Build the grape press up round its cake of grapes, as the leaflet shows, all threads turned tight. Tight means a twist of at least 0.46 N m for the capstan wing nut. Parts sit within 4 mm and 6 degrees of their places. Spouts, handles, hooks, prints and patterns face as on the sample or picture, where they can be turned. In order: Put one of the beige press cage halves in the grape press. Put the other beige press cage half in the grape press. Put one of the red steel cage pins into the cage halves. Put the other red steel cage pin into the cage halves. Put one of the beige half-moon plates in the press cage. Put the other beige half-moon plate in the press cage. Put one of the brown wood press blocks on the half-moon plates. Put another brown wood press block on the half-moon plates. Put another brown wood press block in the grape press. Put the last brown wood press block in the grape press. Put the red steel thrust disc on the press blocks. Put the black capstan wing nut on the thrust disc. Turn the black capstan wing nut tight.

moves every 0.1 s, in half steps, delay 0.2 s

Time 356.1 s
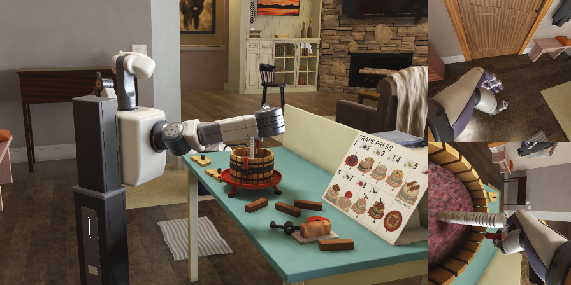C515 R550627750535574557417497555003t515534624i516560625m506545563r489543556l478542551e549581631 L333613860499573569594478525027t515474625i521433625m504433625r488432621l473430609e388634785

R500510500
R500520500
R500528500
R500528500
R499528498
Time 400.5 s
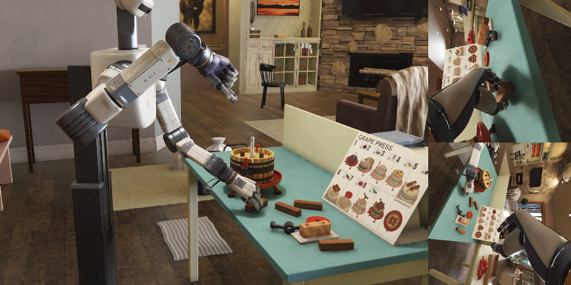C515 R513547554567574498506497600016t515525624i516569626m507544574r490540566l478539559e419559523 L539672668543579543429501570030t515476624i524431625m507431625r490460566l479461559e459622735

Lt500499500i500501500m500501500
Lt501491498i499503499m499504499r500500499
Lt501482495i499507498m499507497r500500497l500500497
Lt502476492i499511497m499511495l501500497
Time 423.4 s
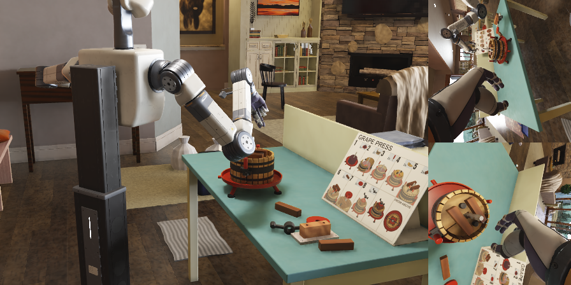C515 R553602713540585465514533593032t515523624i524570625m507571626r490540566l479539560e527605647 L421608796547578542432502573032t515477625i523430625m507429626r490460566l478461560e310558765

R542546400486486523500e524424357
R537552403491486524500e501438371
R534554402496486524500
R533558403501488521500
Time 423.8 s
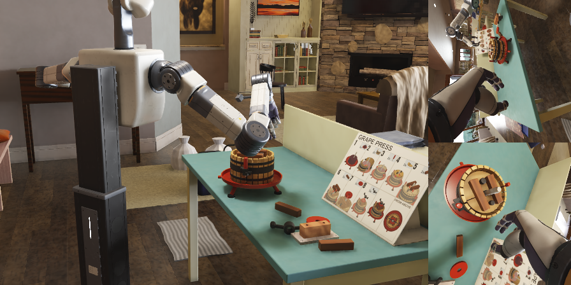C515 R562611693530586459499544590032t515523624i524570625m507571626r490540566l479539560e533591620 L421608796547578542432502573032t515477625i523430625m507429626r490460566l478461560e310558765

R532560401503490517500
R527560402505490516500
R526560400507490512500
R526560400511492510500
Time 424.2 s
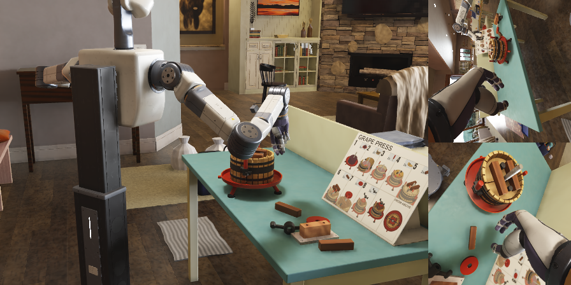C515 R568622673522590463486541590032t515523624i524570625m507571626r490540566l479539560e523593605 L421608796547578542432502573032t515477625i523430625m507429626r490460566l478461560e310558765

R525560398512494509500
R525558398515494505500
R525554398517496501500
R525552394520496498500
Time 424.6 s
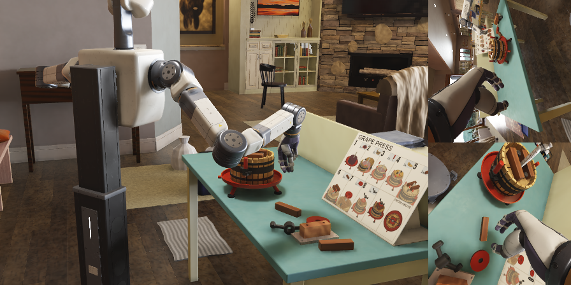C515 R573634653517594472479531593032t515523624i524570625m507571626r490540566l479539560e510597597 L421608796547578542432502573032t515477625i523430625m507429626r490460566l478461560e310558765

R525550394521498492500
R524546392521500488500
R524542389521500485500
R526536388523502479500
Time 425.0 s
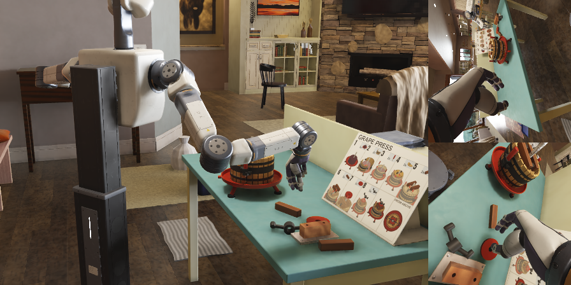C515 R578645632522597487479518596032t515523624i524570625m507571626r490540566l479539560e500600593 L421608796547578542432502573032t515477625i523430625m507429626r490460566l478461560e310558765

R526532388521504473500
R524524389519504470500
R523518388517506466500
R522510389515508463500
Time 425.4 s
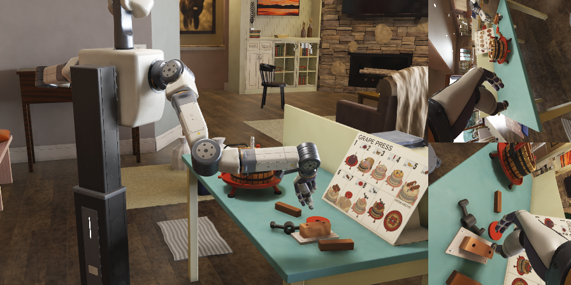C515 R584651610537593501483506598032t515523624i524570625m507571626r490540566l479539560e493602592 L421608796547578542432502573032t515477625i523430625m507429626r490460566l478461560e310558765

R520518401510508466500
R521532419507506470500
R520542448504504479500
R516544476
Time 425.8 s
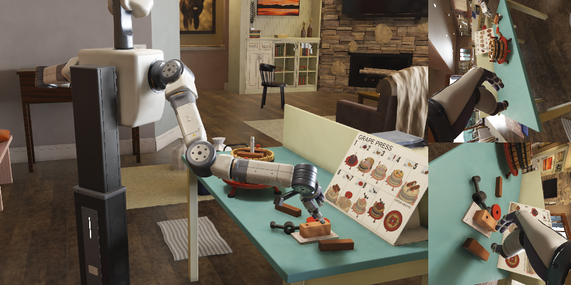C515 R589654590558581506489500599032t515523624i524570625m507571626r490540566l479539560e493602592 L421608796547578542432502573032t515477625i523430625m507429626r490460566l478461560e310558765

R509534495498502497500
R503516501
hold
hold
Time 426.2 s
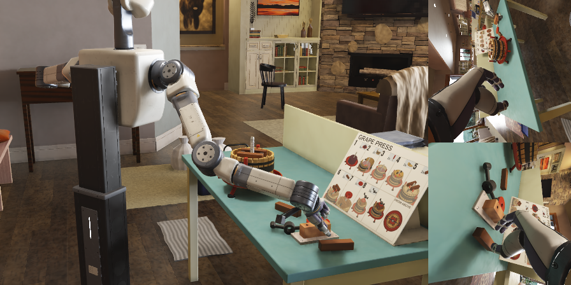C515 R591661587562578506490500600032t515523624i524570625m507571626r490540566l479539560e497603594 L421608796547578542432502573032t515477625i523430625m507429626r490460566l478461560e310558765

hold
hold
R504514500501500502500t500496500i500505500m500504499
R507528500
R509542499501498502500
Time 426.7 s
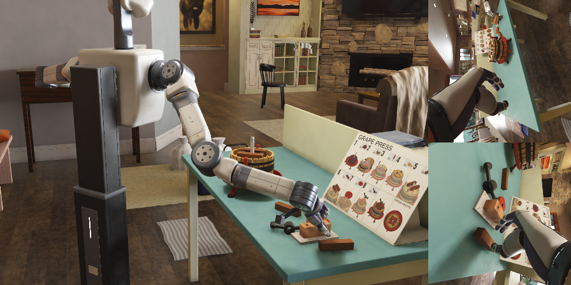C515 R591661587562579506490501600032t515523624i524570625m507571626r490540566l479539560e497603595 L421608796547578542432502573032t515477625i523430625m507429626r490460566l478461560e310558765

R509546499
R508540502
R505530501
R503516501
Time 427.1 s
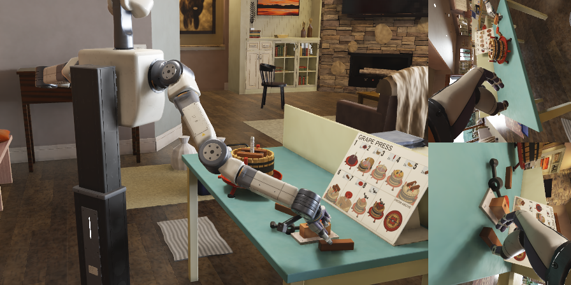C515 R593669587561579507489500599040t515519624i524575625m507575625r490540566l479539560e505601598 L421608796547578542432502573032t515477625i523430625m507429626r490460566l478461560e310558765

hold
hold
hold
hold
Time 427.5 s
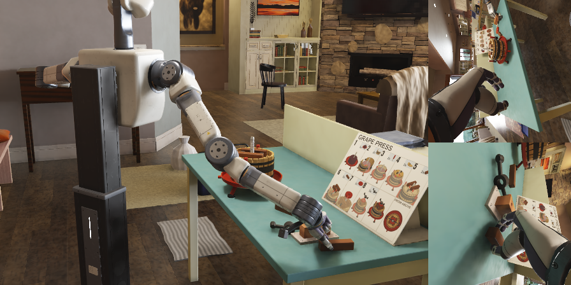C515 R593672587561579507489500599040t515519624i524575625m507575625r490540566l479539560e507601599 L421608796547578542432502573032t515477625i523430625m507429626r490460566l478461560e310558765

Rt500506500i500496500m499496500
hold
Ri500496500m500496500
Rt500504500i500496500m500496500
Rt500504500i500496500m500496500
Rt500504500i500496500m500496500
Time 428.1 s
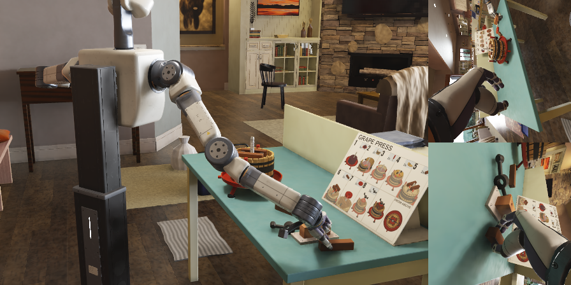C515 R593672587561579507489500599030t515525624i524571625m506571625r490540566l479539560e507601599 L421608796547578542432502573032t515477625i523430625m507429626r490460566l478461560e310558765

Rt500504500i500496500m500496500
Rt500503499i499499500m500499500
Rt501512497i499496499m500496499r500500498l500500498
Rt502521493i499492497m500492496r500500497l501500497
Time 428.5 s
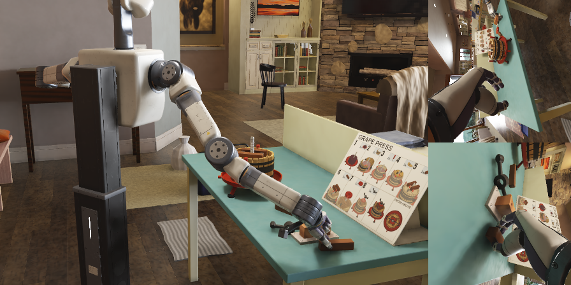C515 R593672587561579507489500599025t515527625i524567625m506567625r490540566l479539560e507601599 L421608796547578542432502573032t515477625i523430625m507429626r490460566l478461560e310558765

R500492500t502522493i499490497m500490496
R498476501t502522493i499488497m499489496r500500497l501501497
R496452509500498500500r500500497
R493428523500494500500l500500498
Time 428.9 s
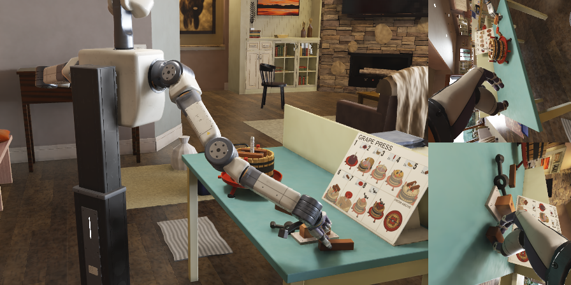C515 R593671587561579507489500599022t515529624i524567625m507567625r490540563l479539557e505601598 L421608796547578542432502573032t515477625i523430625m507429626r490460566l478461560e310558765

R487414541500488500500i498489497r500500497l500500498
R480412559500484500500
R476418576500480500500m500490496r500501497l500501498
R472426585502478499500
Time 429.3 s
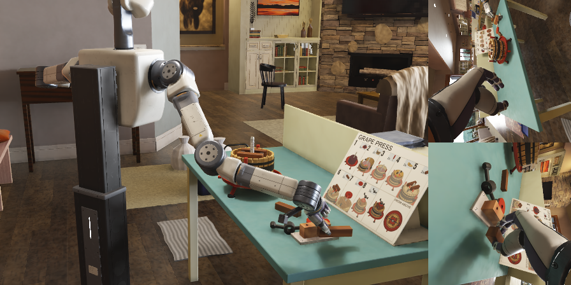C515 R591657593560579509484500599022t515529624i524567625m506567625r491540560l479540554e495603594 L421608796547578542432502573032t515477625i523430625m507429626r490460566l478461560e310558765

R470434590502474499500
R468442594503474501500r499501498l500501499
R469448596501474502500
R467452600501472502500
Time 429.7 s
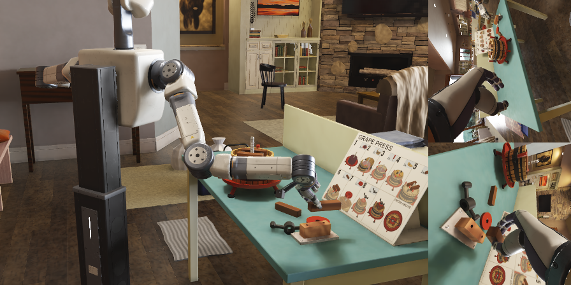C515 R585642611558579518469500595022t515529624i523567625m506567625r491541558l479541552e489605593 L421608796547578542432502573032t515477625i523430625m507429626r490460566l478461560e310558765

R467456600502472499500
R466460602502472499500r500502499l500501499
R464464603502472499500
R465466605503470501500
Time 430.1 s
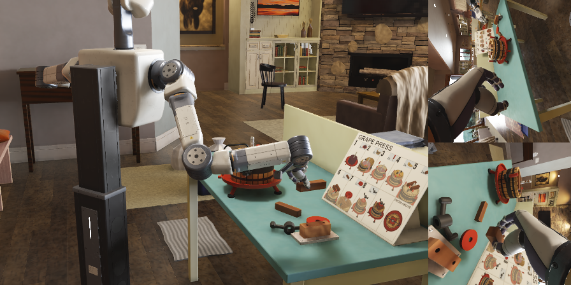C515 R578633631553580529452500588022t515529624i523567625m506567625r490542556l478541552e489606594 L421608796547578542432502573032t515477625i523430625m507429626r490460566l478461560e310558765

R467470604503472501500
R467472604501472502500
R464472606500472500500
R465474605500470500500
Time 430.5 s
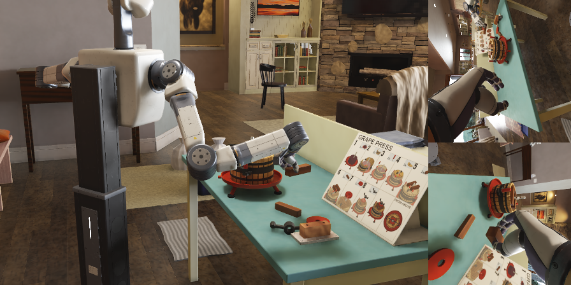C515 R571627652546579539436499577022t515529624i523567625m506567625r490543556l478542551e493607597 L421608796547578542432502573032t515477625i523430625m507429626r490460566l478461560e310558765

R465476608502470499500
R465476608503472501500
R465478605503472501500
R465478608501472502500
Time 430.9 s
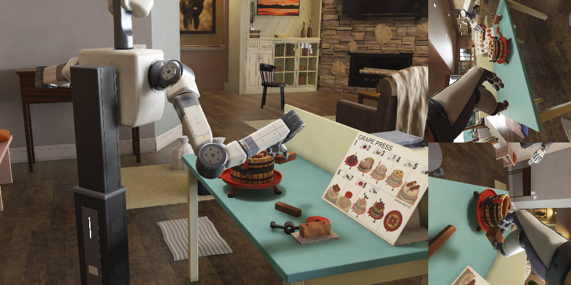C515 R564622674538579548422500562022t515529624i523567625m506567625r490543556l478542551e502607602 L421608796547578542432502573032t515477625i523430625m507429626r490460566l478461560e310558765

R465478608500470500500
R465478608502470499500
R465486601503474501500
R463500590501476502500
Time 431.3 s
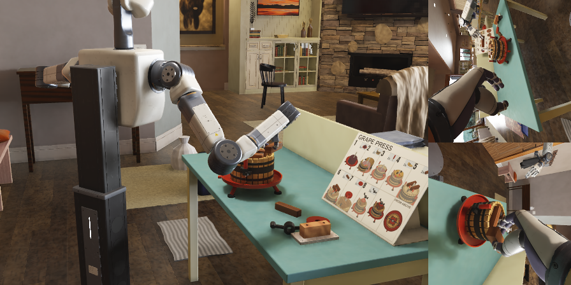C515 R556617696527580554411500545022t515529624i523567625m506567625r490543556l478542551e514605611 L421608796547578542432502573032t515477625i523430625m507429626r490460566l478461560e310558765

R469516565500484500500
R475528536502492499500
R485528514
hold
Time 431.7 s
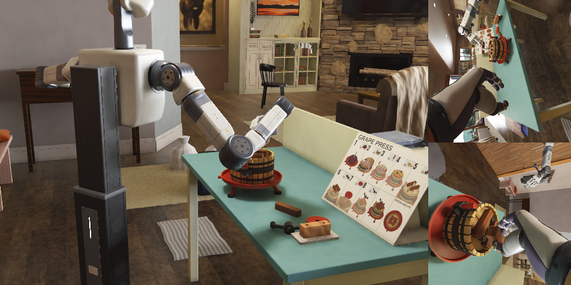C515 R549618713519580557405500532022t515529624i523567625m506567625r490543556l478542551e519605619 L421608796547578542432502573032t515477625i523430625m507429626r490460566l478461560e310558765

R499504498
hold
hold
hold
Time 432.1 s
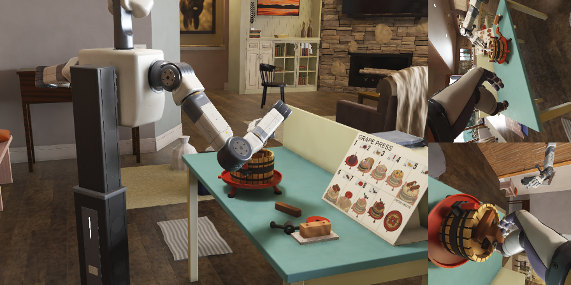C515 R548621713519579558405499532022t515529624i523567625m506567625r490543556l478542551e518606619 L421608796547578542432502573032t515477625i523430625m507429626r490460566l478461560e310558765

R494512501502496499500
R490526503502494496500
R491532505
R495526503501498497500t501521493i499489497
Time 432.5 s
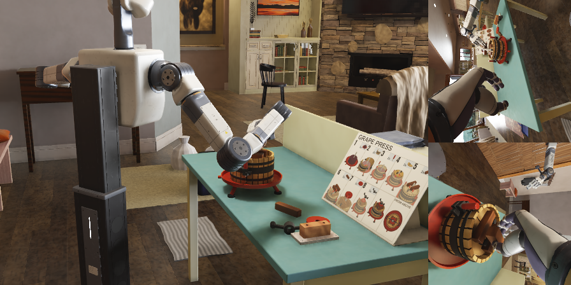C515 R547623714519578559405500530022t515529624i523567625m506567625r490543556l478542551e517607619 L421608796547578542432502573032t515477625i523430625m507429626r490460566l478461560e310558765

R497516502
hold
hold
hold
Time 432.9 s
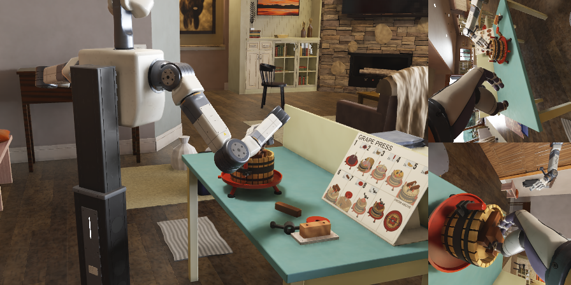C515 R546627714519578560404501529022t514529624i524567625m506567625r490543556l478542551e516608619 L421608796547578542432502573032t515477625i523430625m507429626r490460566l478461560e310558765

hold
Rt501511497i499495499m500495498
Rt501500500i500500501m500499500
Rt500498500i500502500m500502500
Rt500497500i500504500m500504500
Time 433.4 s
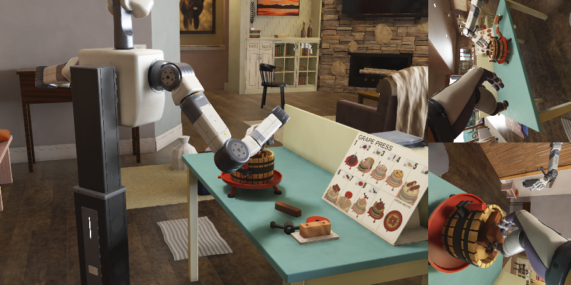C515 R546627714519578560404501529024t514528624i524567625m506567625r490543556l478542551e516608619 L421608796547578542432502573032t515477625i523430625m507429626r490460566l478461560e310558765

hold
Ri500502500m500501500
Rt500498500i500499500r500498504l500498503
Ri500499500l500499503
R499490498r500498507l500499503
